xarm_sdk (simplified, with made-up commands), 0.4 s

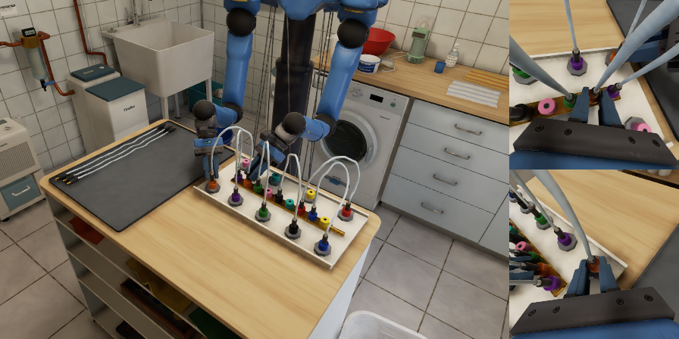R 614 -191 63, 64 29 -71, 40 -92 -1, 21. L 579 -64 64, 47 -53 -70, -75 -66 0, 21. Base. Camera 1554 90 820, -79 -12 -60, -18 98 5
right.set_servo_cartesian([614.2, -190.7, 63.1, -179.1, -44.8, 22.8])
right.set_gripper_position(188)
left.set_servo_cartesian([579.3, -64.3, 63.8, -179.9, -45.3, -48.8])
left.set_gripper_position(188)
base.move(0.0, 0.0, 0.0)

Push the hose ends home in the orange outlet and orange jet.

right.set_servo_cartesian([625.9, -185.0, 94.1, -180.1, -45.0, 23.5])
right.set_gripper_position(70)
left.set_servo_cartesian([587.3, -73.1, 94.1, -179.8, -45.3, -48.9])
left.set_gripper_position(79)
base.move(0.0, 0.1, 0.0)
